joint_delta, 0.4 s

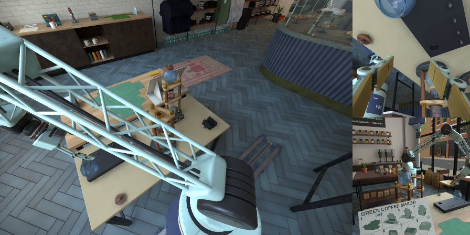R joints -35 56 89 -13 72 -7, 628 329 965, -34 -51 -79, 78 -63 6, 82. Torso joints 234. Base. Camera 42 163 1661, 53 -40 -75, -60 -80 0

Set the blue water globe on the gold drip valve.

R507443600552279498500 B500500500
